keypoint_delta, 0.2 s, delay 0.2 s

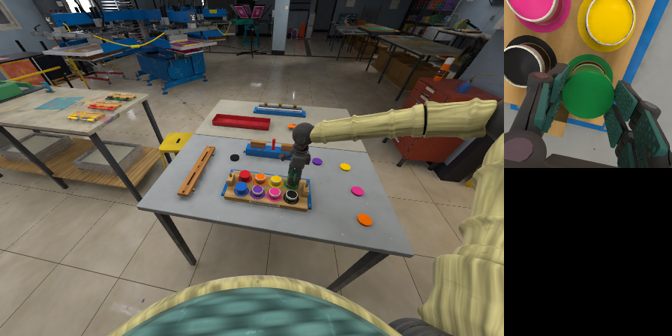R 196 594 570, 0 100 0, 18 0 98, 53. Base. Head -4 43. Camera 680, 0 69 73, 100 0 0

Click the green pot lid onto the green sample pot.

R501516500502501510498501491 B500500500 E500500
